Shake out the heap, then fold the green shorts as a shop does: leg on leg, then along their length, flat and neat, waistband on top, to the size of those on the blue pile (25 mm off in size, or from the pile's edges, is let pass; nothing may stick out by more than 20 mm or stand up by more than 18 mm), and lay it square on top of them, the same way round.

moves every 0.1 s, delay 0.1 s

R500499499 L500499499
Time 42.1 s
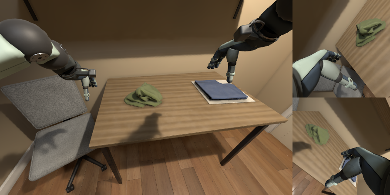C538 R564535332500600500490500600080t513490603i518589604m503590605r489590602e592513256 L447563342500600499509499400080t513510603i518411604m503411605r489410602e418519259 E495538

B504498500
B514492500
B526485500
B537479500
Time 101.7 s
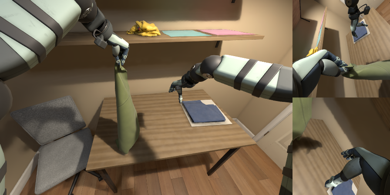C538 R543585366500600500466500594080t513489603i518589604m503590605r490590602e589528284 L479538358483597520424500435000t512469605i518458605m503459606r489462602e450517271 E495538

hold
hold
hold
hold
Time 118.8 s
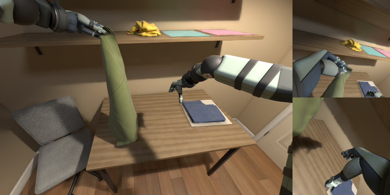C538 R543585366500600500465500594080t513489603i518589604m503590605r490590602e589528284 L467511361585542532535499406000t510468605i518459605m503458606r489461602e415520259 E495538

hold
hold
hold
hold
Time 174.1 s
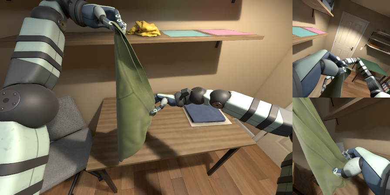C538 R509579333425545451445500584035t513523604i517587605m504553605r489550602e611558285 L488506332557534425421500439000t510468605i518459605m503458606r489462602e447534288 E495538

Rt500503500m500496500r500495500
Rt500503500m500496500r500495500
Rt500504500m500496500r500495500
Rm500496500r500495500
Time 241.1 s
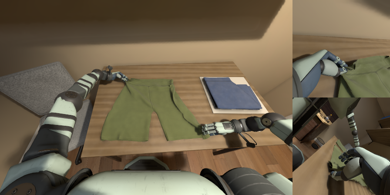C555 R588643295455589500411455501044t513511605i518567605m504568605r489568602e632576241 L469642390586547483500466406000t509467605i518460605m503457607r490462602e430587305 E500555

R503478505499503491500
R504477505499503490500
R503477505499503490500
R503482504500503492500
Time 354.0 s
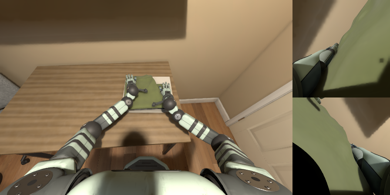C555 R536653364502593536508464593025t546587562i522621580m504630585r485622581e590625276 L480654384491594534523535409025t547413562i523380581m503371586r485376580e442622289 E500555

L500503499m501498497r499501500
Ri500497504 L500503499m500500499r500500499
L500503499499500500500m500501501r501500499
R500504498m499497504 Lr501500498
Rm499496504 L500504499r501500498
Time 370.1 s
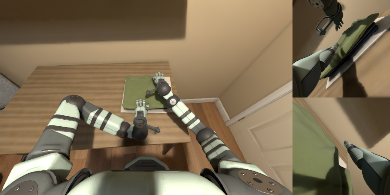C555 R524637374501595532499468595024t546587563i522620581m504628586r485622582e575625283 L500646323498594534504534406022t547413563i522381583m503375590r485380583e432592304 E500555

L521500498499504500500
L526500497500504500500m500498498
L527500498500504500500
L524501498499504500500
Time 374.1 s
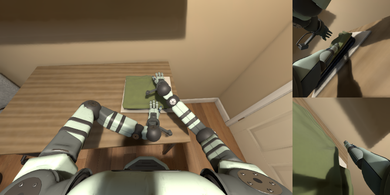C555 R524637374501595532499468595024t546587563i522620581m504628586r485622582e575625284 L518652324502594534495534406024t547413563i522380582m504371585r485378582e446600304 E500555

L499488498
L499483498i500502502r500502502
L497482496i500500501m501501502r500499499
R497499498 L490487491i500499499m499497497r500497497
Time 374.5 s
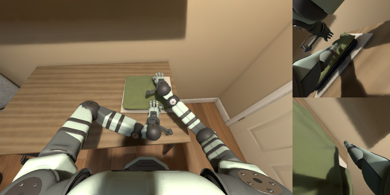C555 R524637374500595532499468595024t546587563i522620581m504628586r485622582e575625283 L518646323501595532494532406021t547413563i522383584m505376591r485382586e444600303 E500555

R494499499 L481493487i500498498m498496495r500497496
R491499500 L474497484i500497498m498496496
R490500499 L470498483i500498499r500498498
R490501499 L472499484500499500500i500499499m500499499r500498497
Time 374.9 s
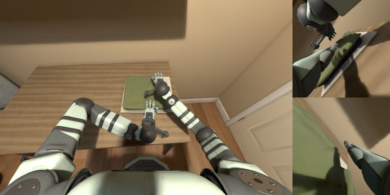C555 R522637374500595532499468595024t546587563i522620581m504628586r485622582e574624285 L509644317502595532494532406025t547413563i523379581m504371586r486380584e436593305 E500555

R490503499 L473500485500498500500m500500499
R489507499 L474500487500497500500i500499498m500500499
R488510500 L475500488500496500500i500498498
R490510500 L479501490500497500500
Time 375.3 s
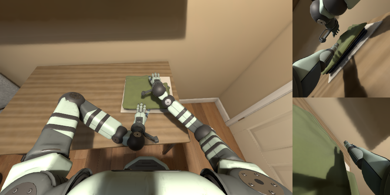C555 R517640374501595532499468595024t546587563i522620581m504628586r485622582e572623287 L497643311501595532498532405024t547413563i522381583m503371585r486380584e431586305 E500555

R493507499 L485501494500498500500
R496503499 L492501496i500499498
R499501499 L498500498
R500500499
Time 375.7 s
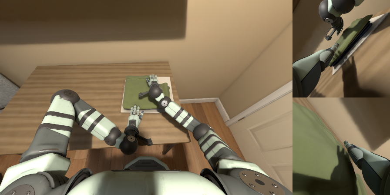C555 R514642374501595532499468595024t546587563i522620581m504628586r485622582e571623287 L492644309500595532500532405025t547413563i522379582m503371585r486380584e429584305 E500555

Li500499499
R500500499
R500506499500500501500
R499513498 Li500498498
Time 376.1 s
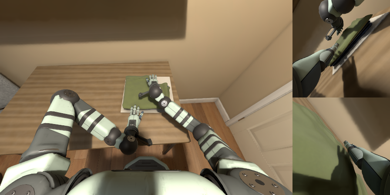C555 R514643374500595532499468595024t546587563i522620581m504628586r485622582e571623287 L492644309500595532500532405025t547413563i522379582m503371585r486380584e429584305 E500555

R499516498e497504496
R500515499501500500500e497504497
R500509499
hold
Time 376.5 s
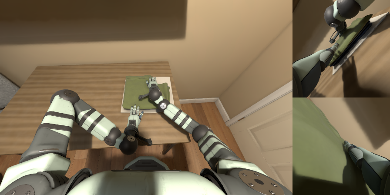C555 R514650374500594533499467594025t546587563i522620581m504628586r485622582e570624286 L492644309500595532500532405025t547413563i522379581m503371585r486380584e429584305 E500555

hold
hold
R500500499
R500502499
R500503499
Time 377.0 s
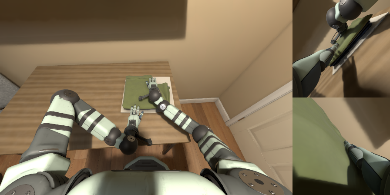C555 R514650374500594533499467594025t546587563i522621581m504629586r485622582e570624286 L492644309500595532500532405025t547413563i522379581m503371585r486380584e429584305 E500555

R500503498
R500504498
R500504499
R501503499i500499502
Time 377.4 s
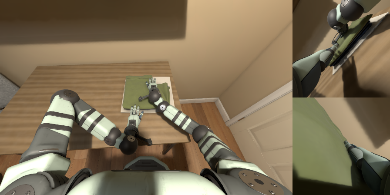C555 R513651374499594533500467594026t546587563i523622579m504630584r485622582e571624286 L492644309500595532500532405025t547413563i522379581m503371585r486380584e429584305 E500555

R501503499i500498503
hold
R500504499t501500500m499498502
Rm499498503
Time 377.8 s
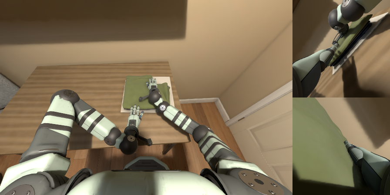C555 R513652374499594534500466594026t546587563i523622579m504630584r485622582e571624286 L492644309500595532500532405025t547413563i522379581m503371585r486380584e429584306 E500555

Ri500496504
R501504499i500496505m500497504
Ri500495505
R501505499m500497503
Rt499500500i500495506m500497504
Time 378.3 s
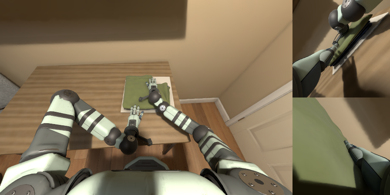C555 R514652374499594535500465594026t547587562i522622579m504630584r485622582e571624286 L492644310500595532500532405025t547413563i522379581m503371585r486380584e429584306 E500555

Ri500495506m500496504
Ri500494507
hold
Ri500494507m499495505
Ri500493507
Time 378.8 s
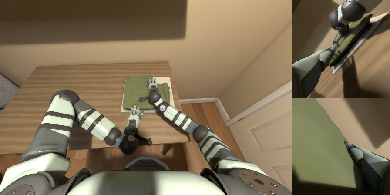C555 R513652374499594535500465594025t546587562i523621580m504629585r485622582e571624286 L492644310500595532500532405025t547413563i522379581m503371585r486380584e429584306 E500555

hold
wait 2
R500495499i500493507m500496505
R500490498
R500485498
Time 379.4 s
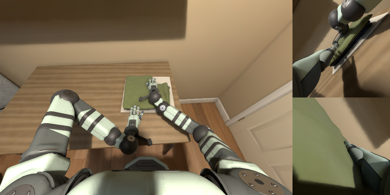C555 R514650374500594534500466594022t546587562i523618584m503627588r485622582e571624286 L492644309500595532500532405025t547413563i522379581m503371585r486380584e429584305 E500555

R500481497m500501498
R502484496i500501500m500503496
R504492494i500504496
R508496490499501500500i500505495m500502498
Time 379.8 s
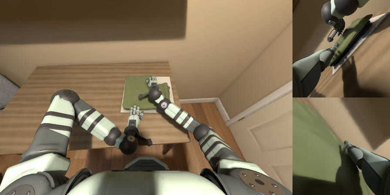C555 R514644373500594533499467594022t546587562i523616586m503627587r485622582e573623286 L492644309500595532500532405025t547413563i522379581m503371585r486380584e429584305 E500555

R512497485
R516498480
R519498477i500501499e520506484
R522498473
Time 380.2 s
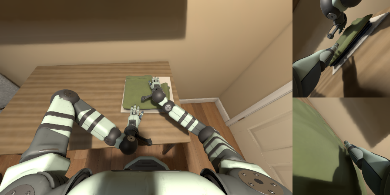C555 R520643366500595532500468595024t546587562i523620582m503629585r485622582e581625281 L492644309500595532500532405025t547413563i522379581m503371585r486380584e429584305 E500555

R523498471
R520499474499500499500
R515500481
R508500490
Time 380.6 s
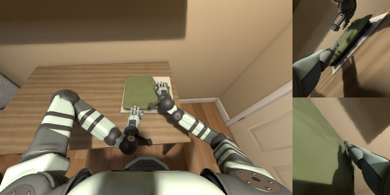C555 R529643355500595532500468595025t546587562i523621581m503629585r485622582e591625275 L492644309500595532500532405025t547413563i522379581m503371585r486380584e429584305 E500555

R502500496500500500500
hold
hold
R496498505500498500500
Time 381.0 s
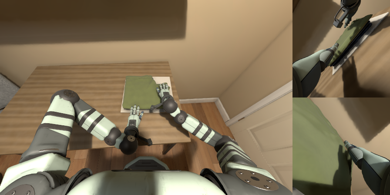C555 R531643353500595532500468595025t546587562i523621581m503629585r485622582e592625274 L492644309500595532500532405025t547413563i522379581m503371585r486380584e429584305 E500555

R491498512501495500500
R487498516501492500500
R487498518501490500500e478511499
R489499515502489501500e486505502
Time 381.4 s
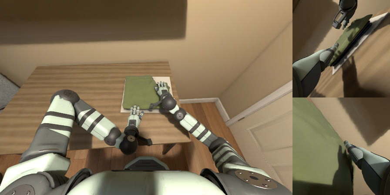C555 R526643359498595532491468594025t546587562i523621581m503629585r485622582e583630273 L492644309500595532500532405025t547413563i522379581m503371585r486380584e429584305 E500555

R492501510502490501500e495500504
R495507505501494501500e503496505
R497512503e508492506
R498514501500499500500e510491506
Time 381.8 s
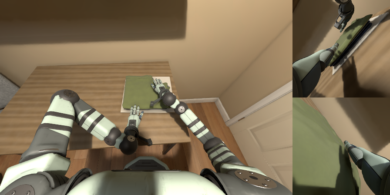C555 R523645363493594533481466592025t546587562i523621581m503629585r485622582e584628275 L492644309500595532500532405025t547413563i522379581m503371585r486380584e429584305 E500555

R499513500e509492506
R500508499
R500502499
hold
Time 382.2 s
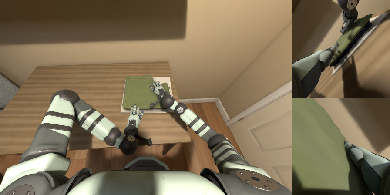C555 R523649364493594533480466592025t546587562i523621581m503629585r485622582e587626276 L492644309500595532500532405025t547413563i522379581m503371585r486380584e429584305 E500555

hold
R500501499
R500502499
R500503499
R500504498
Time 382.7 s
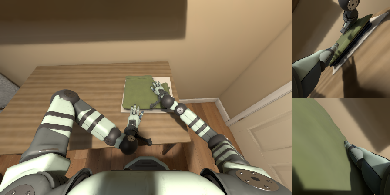C555 R523650364493594533480466592025t546587562i523621581m503629585r485622582e587626276 L492644309500595532500532405025t547413563i522379581m503371585r486380584e429584305 E500555

R500504498
R500504499
R500504499
Rt501500501
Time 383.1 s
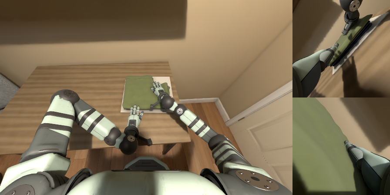C555 R523651364492594534480465592025t546588562i523622580m503629585r485622582e587626276 L492644309500595532500532405025t547413563i522379581m503371585r486380584e429584305 E500555

R500504499i499498502
hold
R501504499t501499501i499497503
Ri500497504
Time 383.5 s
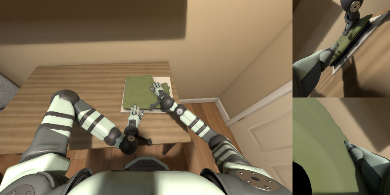C555 R523652364492594534480465591025t547588562i522622579m503629585r485622582e587626276 L492644309500595532500532405025t547413563i522379581m503371585r486380584e429584306 E500555

R500505499m501500501
Ri500496504
Rt501499502i499496505
R501505498
Ri499495505
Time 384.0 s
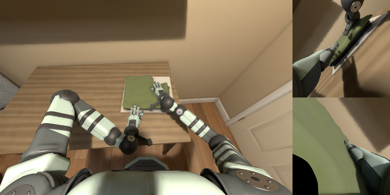C555 R523652364492593535480464591025t547588562i523622580m504630585r485622582e588626276 L492644310500595532500532405025t547413563i522379581m503371585r486380584e429584306 E500555

R500506499t500499502
Ri500495505m500499500
hold
R501506498t501499502i500495506
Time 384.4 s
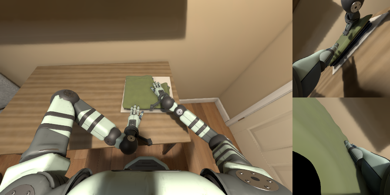C555 R523652364491593535481464591025t547587563i523621580m504629586r485622582e588626276 L492644310500595532500532405025t547413563i522379581m503371585r486380584e429584306 E500555

Rt502498502m500499499
Rt500499502m500499499
Rt499499502m500499499
Rt500499502i499495506m500499498
Rt501499501
Rm500501496
Ri500494506m501502496
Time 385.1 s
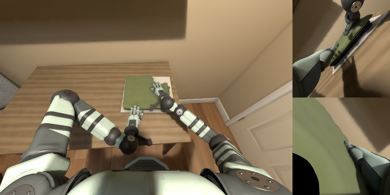C555 R523652364491593535481464591024t547587563i522621581m504628585r485622582e588626276 L492644310500595532500532405025t547413563i522379581m503371585r486380584e429584306 E500555

Rm500502499
Rm500502500
R500499499500500500500
R500495499499500499500t501498502i499493507m500498503e501496505
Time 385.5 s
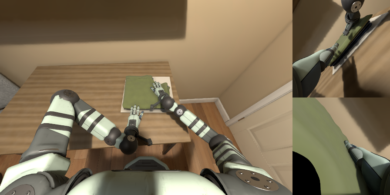C555 R523652364491593535481464591026t547587562i523621581m504631582r485622582e588626276 L492644310500595532500532405025t547413563i522379581m503371585r486380584e429584306 E500555

R500492498498500498500e502492509
R501486498498500498500e504490510
R501481498t500500499i500498502e504490510
R504484498499504500500t499501499i500502498e504490509
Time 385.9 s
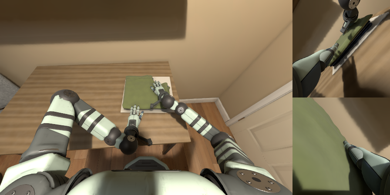C555 R523647363493594534480466592024t548586564i522615587m504629585r485622582e590622279 L492644309500595532500532405025t547413563i522379581m503371585r486380584e429584305 E500555

R510491498499509499500i501505495e505490507
R519497497499511499500t499501499
R526498495499510499500t500501499i500503497
R527499494499508499500
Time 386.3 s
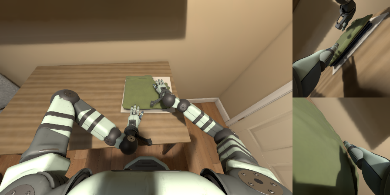C555 R529644363498594533492467594025t547587563i523619582m504629585r485622582e594619279 L492644309500595532500532405025t547413563i522379581m503371585r486380584e429584305 E500555

R521498496500507500500i500501499
R512499498500504500500
hold
hold
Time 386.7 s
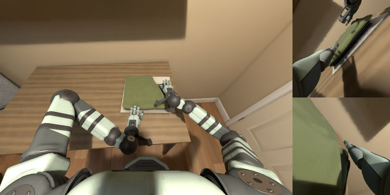C555 R537644361501595532499468595025t547587562i522621581m504629585r485622582e597619278 L492644309500595532500532405025t547413563i522379581m503371585r486380584e429584305 E500555

hold
R499505500
R500511501501500500500
R501513502502500500500
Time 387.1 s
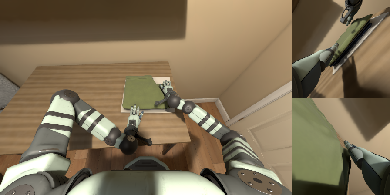C555 R537646362501595533499467595025t547587562i522621581m504629585r485622582e598617278 L492644309500595532500532405025t547413563i522379581m503371585r486380584e429584305 E500555

R501512502502500501500
R500507500
hold
hold
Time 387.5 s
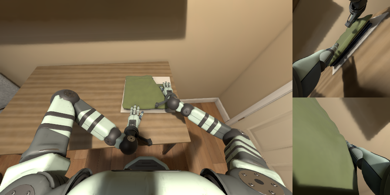C555 R537650363500594534499466594025t547587562i522621581m504629585r485622582e599616279 L492644309500595532500532405025t547413563i522379581m503371585r486380584e429584305 E500555

R500500499
R500502499
R500503499
R500504499
R499504499
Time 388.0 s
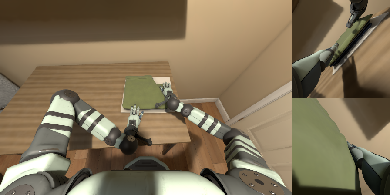C555 R537651362500594534499466594025t547587562i522621581m504629585r485622582e599616279 L492644309500595532500532405025t547413563i522379581m503371585r486380584e429584305 E500555

R499504499
R500504498
R500505498i500499501
Rm500499501
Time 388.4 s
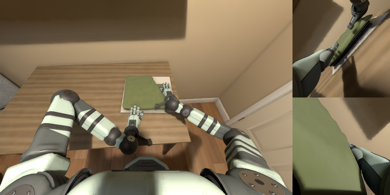C555 R537653363499594535500465594026t547588562i522622579m504630584r485622581e599615279 L492644309500595532500532405025t547413563i522379581m503371585r486380584e429584305 E500555

R500504498i500498503
R500505498i500497503m500499502
Ri500496504r500499501
Rt500499501m500497504
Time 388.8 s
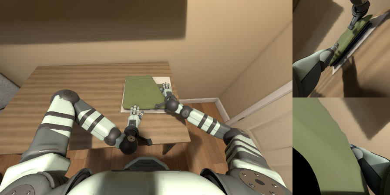C555 R537653363499594535500465594026t547588562i522622579m504631583r485622581e599615279 L492644309500595532500532405025t547413563i522379581m503371585r486380584e429584306 E500555

R500505498i500496505r501499502
R501506498r501499502
Rt500499501i500495506m500496504
hold
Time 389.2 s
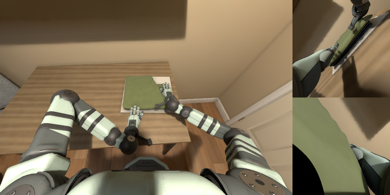C555 R537653363499593536500464593026t546587562i522622580m504630584r485622582e600615279 L492644310500595532500532405025t547413563i522379581m503371585r486380584e429584306 E500555

R500506498t500499502i500495506m499497504
Rm499496504
Ri500494506r500499501
Rt500500501i500494506m499496504
hold
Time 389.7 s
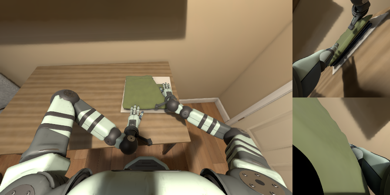C555 R537653363499593536500464593025t547587563i522621580m504629585r485622582e600615280 L492644310500595532500532405025t547413563i522379581m503371585r486380584e429584306 E500555

Ri500494506m499496504r500500499
Ri500494507
Rr500499500
Rt501499501r500500501
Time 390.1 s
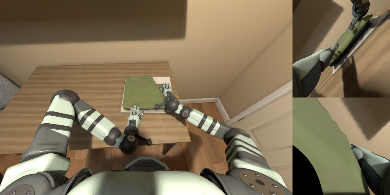C555 R537653363499593536500464593025t547587563i522621580m504629585r485621581e600615280 L492644310500595532500532405025t547413563i522379581m503371585r486380584e429584306 E500555

hold
Rt500500501i501493507m500497504
hold
Rt501499500m500496505
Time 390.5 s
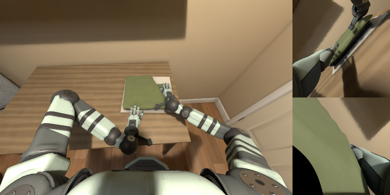C555 R537653363499593536500464593025t547587563i522621581m504629585r485622582e600615280 L492644310500595532500532405025t547413563i522379581m503371585r486380584e429584306 E500555

Rt501500500r500500499
hold
Ri500493507
hold
